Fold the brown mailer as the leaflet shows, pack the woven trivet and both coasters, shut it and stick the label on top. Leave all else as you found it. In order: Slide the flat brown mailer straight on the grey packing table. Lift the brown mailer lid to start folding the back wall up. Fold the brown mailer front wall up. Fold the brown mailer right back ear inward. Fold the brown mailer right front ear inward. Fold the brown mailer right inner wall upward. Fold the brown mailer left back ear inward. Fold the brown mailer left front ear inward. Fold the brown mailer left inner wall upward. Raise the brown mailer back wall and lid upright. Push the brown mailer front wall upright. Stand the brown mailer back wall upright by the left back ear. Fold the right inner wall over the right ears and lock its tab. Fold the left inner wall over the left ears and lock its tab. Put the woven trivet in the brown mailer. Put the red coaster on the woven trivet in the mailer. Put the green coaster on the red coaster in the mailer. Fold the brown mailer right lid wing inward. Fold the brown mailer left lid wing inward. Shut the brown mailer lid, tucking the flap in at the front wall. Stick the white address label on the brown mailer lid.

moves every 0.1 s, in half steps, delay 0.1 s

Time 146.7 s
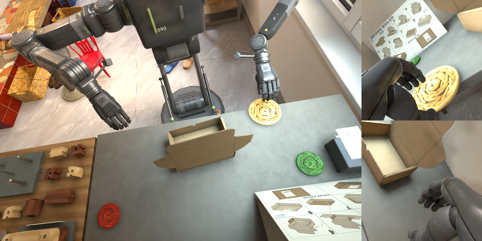C560 R416644339500600500567500426047t515516624i521578625m504578626r487578622l473580610e334597400 L560683374504589454491546588050t515485625i521420625m504420625r488420622l472418609e601605461

L497528511477500497500
L495534515468500497500
L495538515466500497500
L495532507468500497500e492552458
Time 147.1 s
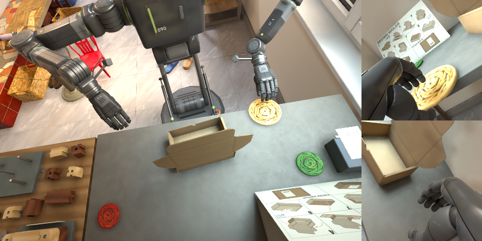C560 R416644339500600500567500426047t515516624i521578625m504578626r487578622l473580610e334597400 L559688375506582443492558581050t515485625i521420625m504420625r488420622l472418609e601609457

L498520488476500498500
L502504467484500500500t500497500i500503500m500503500r500503500l500503500
L503492461490500499500t500496500i500502500m500501500
L504486467t500488498i499506499m500503499r500506500l500506500
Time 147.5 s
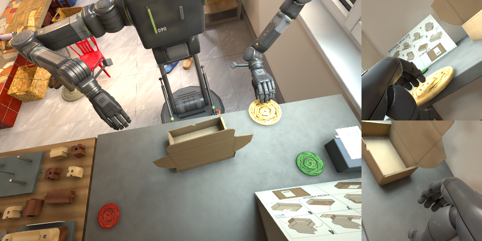C560 R416644339500600500567500426047t515516624i521578625m504578626r487578622l473580610e334598400 L559691372507569428493572569048t515484625i521422625m504422625r488421622l472419609e600618449

L502476480497500499500t500497500i500504500m500504500
L502468492t500496500i500505500m500505500r500506499l500506500
L500466500t500499501i500503501
L500466500t500497500i500506500m500507500r500505500l501505500
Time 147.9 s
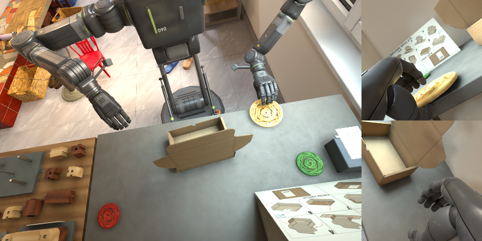C560 R416644339500600500567500426047t515516624i521578625m504578626r487578622l473580610e334598400 L559687369507568427493573568038t515479624i521426625m504425625r488427622l472425609e600617450

L499466498t500496500m500505500r500504500l501506500
L501466495t500496500i500506500m500505500r500504500
L499466491t500496500i500505500m500505500r500505500l500505500
L500466488t500496500i500505500m500505500r500505500l500505500
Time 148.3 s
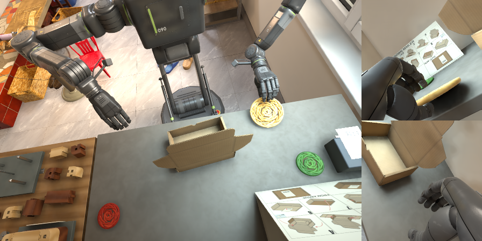C560 R416644339500600500567500426047t515516624i521578625m504578626r487578622l473580610e334598399 L559681369507568427493573568028t515475624i521432625m504432625r488432621l473431609e601613453

L502470487t500495500i500505500m500505500r500505500l500505500
L502472487t500495500i500505500m500505500r500505500l500505500
L501482490t500495500i500505500m500505500r500505500l500505500
L500492496t500495500i500506500m500505500r500505500l500505500
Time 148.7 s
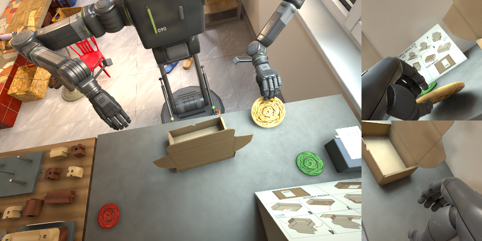C560 R416644339500600500567500426047t515516624i521578625m504578626r487578622l473580610e334598399 L560674366507568427493573568016t515470625i521439626m504438625r488439622l473438609e601609456

Lt500495500i500505500m500505500r500505500l500505500
L500498500t500495500i500506500m500505500r500505500l500505500
L500490500t500499500i500501500m500506500r500505500l500505500
L500478500t500493498i500504499m500502499r500506500l500504500
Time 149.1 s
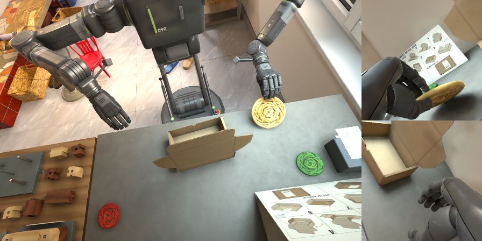C560 R416644339500600500567500426047t515516624i521578625m504578626r487578622l473580610e334598399 L560674366507568427493573568009t515467625i521444626m504443626r488444622l472444609e601609456

L501464497t501482494i499509497m500503498
L499458498t502472489i499514494m501504497
L500460500t502470487i499517493m501506497r501505498
L500470500i499519491m501508496r501506497l500501500
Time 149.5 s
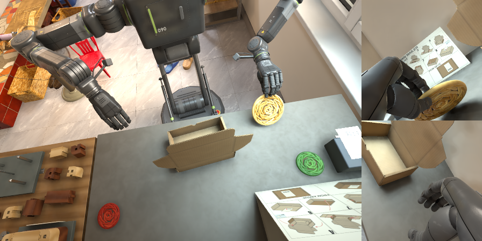C560 R416644339500600500567500426047t515516624i521578625m504578626r487578622l473580610e334598399 L559667366507568427493573568005t516464624i521443626m504444625r487448623l472447609e601605460

L500482500l500502500
Lr500504498
hold
hold
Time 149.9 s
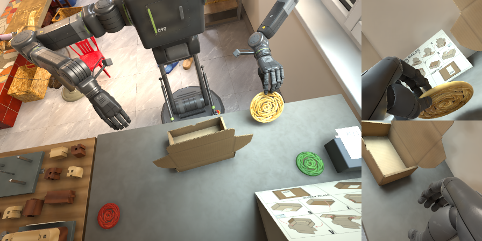C560 R416644339500600500567500426047t515516624i521578625m504578626r487578622l473580610e334598399 L559664366507568427493573568005t517465625i526445626m505444625r487449622l472449609e601604462

hold
L501500497
hold
L502500496
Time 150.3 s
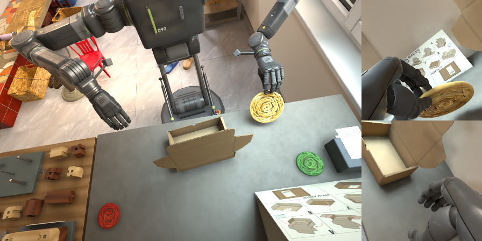C560 R416644339500600500567500426047t515516624i521578625m504578626r487578622l473580610e334598399 L560664366507568427493573568005t517465625i526445626m505444625r487449622l472449609e601604462

L501500497
hold
Li493518492r501506497
hold
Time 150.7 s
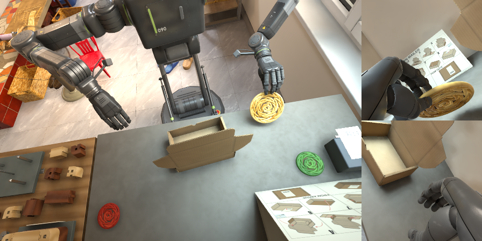C560 R416644339500600500567500426047t515516624i521578625m504578626r487578622l473580610e334598399 L560664366507568427493573568005t517465624i524445626m505444625r487449622l472449609e601604461

L500488500
L500470500i503519492r501501500
L495446496
L485426490500502500500
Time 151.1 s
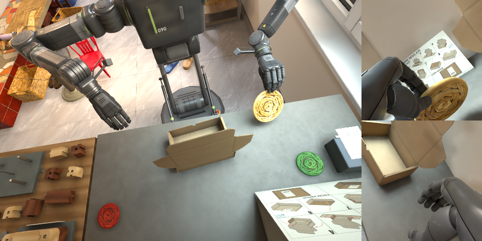C560 R416644339500600500567500426047t515516624i521578625m504578626r487578622l473580610e334598399 L559659365507568427493573568005t517464624i520443626m505445625r488452621l472449609e601602464

L467430482500508500500
L445450472500512500500
L428474463500514500500
L423488459500516500500
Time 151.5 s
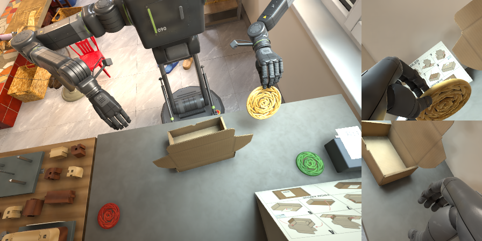C560 R416644339500600500567500426047t515516624i521578625m504578626r487578622l473580610e334598400 L549648361502568427498573568005t518464624i521443626m505445625r488451621l472449609e601602461

L423492459500516500500t499472488i498520491e503532425
L424490460500516500500e497528419
L422488460500516500500e495526415
L423492461500516500500e489526416
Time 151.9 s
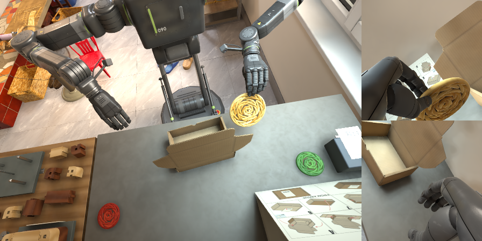C560 R416644339500600500567500426047t515516624i521578625m504578626r487578622l473580610e334598399 L534647353494568427506573568004t517463624i517443626m505445625r488452621l472449609e601608446

L422492460498516501500e486524416
L423490459498516501500
L424490460500516500500
L425488462500516500500t498473488r499500500
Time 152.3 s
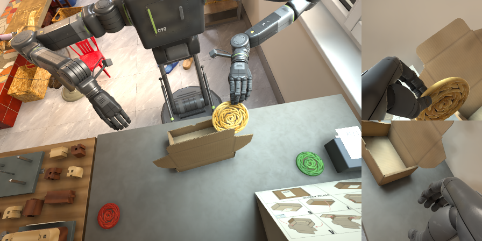C560 R416644339500600500567500426047t515516624i521578625m504578626r487578622l473580610e334598399 L520645345487568428512573567004t517463624i517443626m505445625r488452621l472449609e599612433

L424490463500516500500e470508420
L423490461500516500500e465506419
L424490460500516500500e461504423
L425490462500516500500e460504431
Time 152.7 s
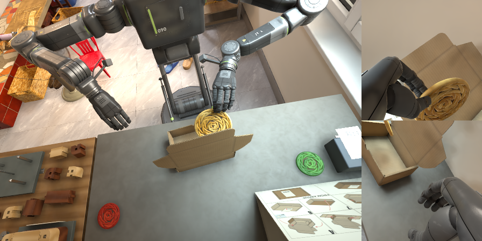C560 R416644339500600500567500426047t515516624i521578625m504578626r487578622l473580610e334598399 L502644336478568430521573565004t516463624i517443626m504445625r487452621l472449609e591615413

L432490465498514501500e460500438
L442492471498512501500
L464492481500508500500t498473488i503521491r501501500
hold
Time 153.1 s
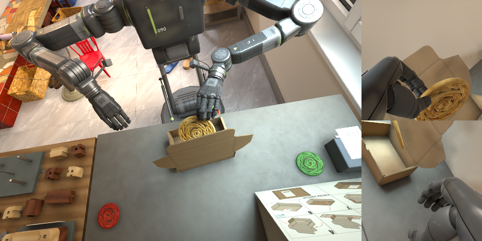C560 R416644338500600500567500426047t515516624i521578625m504578626r487578622l473580610e334597400 L490642330473568432526573563004t516463624i516443626m504445625r487452621l472449609e584615402

L500496500
Li504522490
hold
hold
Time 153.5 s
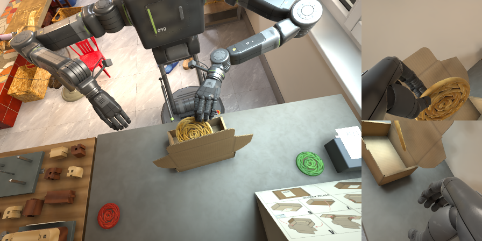C560 R416644338500600500567500426047t515516624i521578625m504578626r487578622l473580610e334598399 L489642330472568432526573563005t515464624i517443626m504445625r488452621l472449609e584614402

hold
L502498503
hold
hold
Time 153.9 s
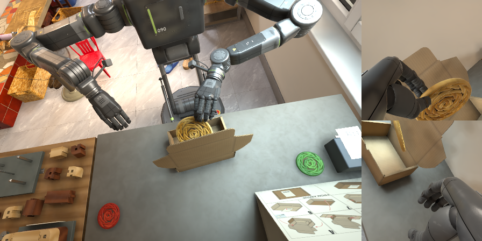C560 R416644338500600500567500426047t515516624i521578625m504578626r487578622l473580610e334598399 L489642330472568432526573563005t515464624i518443626m505445625r488451621l472449609e584614402

hold
L501516497
L499536494
L498554492t497473488m500508496
L497562490e486540499
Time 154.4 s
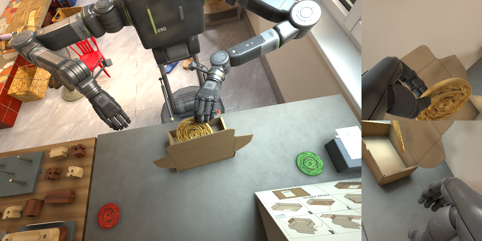C560 R416644338500600500567500426047t515516624i521578625m504578626r487578622l473580610e334598400 L489647329472568432526573563005t515464624i518443626m505445625r488451621l472449609e583619403

L496568489e483540498
L496568489e483540498
L498558492e485536502
L498548497t498479492i502518493m500506497r500501499e488530502
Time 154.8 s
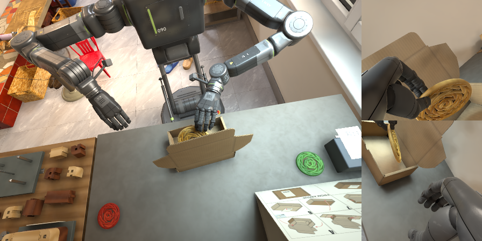C560 R416644338500600500567500426047t515516624i521578625m504578626r487578622l473580610e334598399 L488660327472568432526573563005t515464624i518444626m504445625r488451622l472449609e580627402

L499536498t499493498i501506498m500502499r500501500e490520503
L502534499504500500500t500501500i499499500m500499500r500499500l500499500
L503530501510500497500i498498500m500499500l500498500
L502530503515500494500i499500500m500501500l500499500
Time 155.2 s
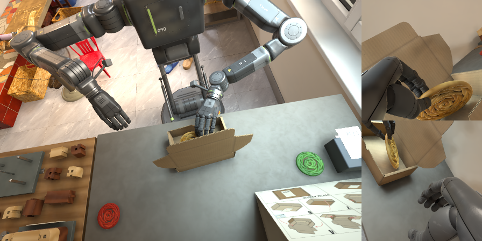C560 R416644338500600500567500426047t515516624i521578625m504578626r487578622l473580610e334597400 L488667326472569433526572564007t515466625i519443626m504444626r488450622l472449609e578630403

L501528502518500492500i499500500m500499500l500499500
L501528502520500491500t500502500i499497500m500496500r500496500l500496500
L503528501525500491500t500508499i501490499m500489499r499486500l500487500
L503530501528500489500t500501499i502496499m500496500l500492500e491464468
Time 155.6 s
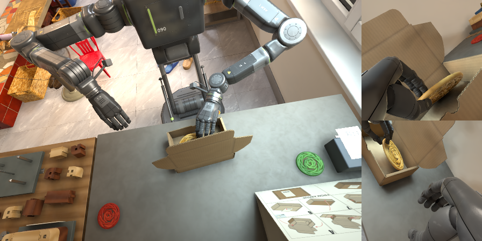C560 R416644338500600500567500426047t515516624i521578625m504578626r487578622l473580610e334597399 L488675327477579443530561573012t515468625i517440626m504441625r488448621l472446609e577627399

L502528499530500488500t500505499i503494499m500495500r500488499l500492500e484456461
L499528498531500487500t500507500i502493500m500493500r501489500l500488500
L501528497531500487500t500512500i501488500m500487500r501488500l500486500
L501528497530500488500t500515500i501485500m500484500r500484501l499483501
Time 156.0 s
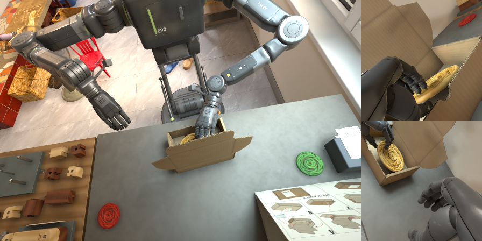C560 R416644338500600500567500426047t515516624i521578625m504578626r487578622l473580610e334598399 L488682327484591461535542584029t515475624i520431625m504432625r488432621l472432609e573618392

L500522500525500491500t500512500l501487500
L500516500517500493500t500509500
L502508499509500495500t501506500
L501502502t500501500
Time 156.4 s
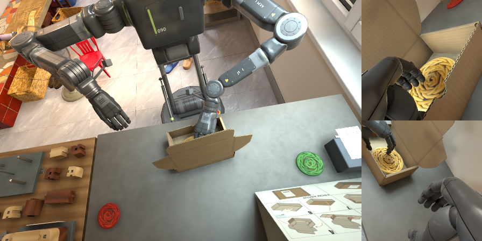C560 R416644338500600500567500426047t515516624i521578625m504578626r487578622l473580610e334598399 L488686327489596475537528589054t515488624i521419625m504419625r487418622l472417610e570614388

Lt500499500
Lt500498500
Lt500498500
R499502494500502500500t500494500i500505500m500506500r500506500l500505500 L501490502
R495508480500508500500t500489500i500511500m500511500r500512500l500511499 L501474502
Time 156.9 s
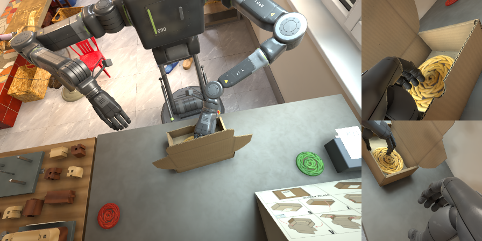C560 R416644338500600500567500426047t515516624i521578625m504578626r487578622l473580610e334598399 L488686327490597476537526589056t515489624i521418625m504419625r487418622l473416609e570614387

R488516459500516500500t500484500i500516500m500516500r500516500l500514497 L501450502e504460495
R481524435500522500500t500482500i500517500m500517500r500518499l500514495 L502432503e507446496
R476532417500528500500t500482499i500517499m500518500r501518499l500513494 L511420507501498502500e516438504
R473538409499532503500t500482496i500517496m500518497r501517497l500512493 L531418514503492501500e529434518
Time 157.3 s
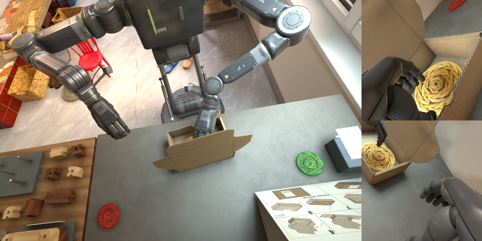C560 R413648328500600500558500419085t515497624i521597626m504597626r487597622l473596607e336599394 L488676328490597476537526589055t515488624i521418625m504419625r487418622l473416609e572604387

R474538407498532501500t500486494i500513494m500515495r500514495l499513492 L561434523506486499500
R473538405498534501500i500508495 L589462530509482499500
R471538406498534501500i500508495l499507495e528508452 L605490530509478499500
R473538405498534501500t503498499 L611500524509476499500
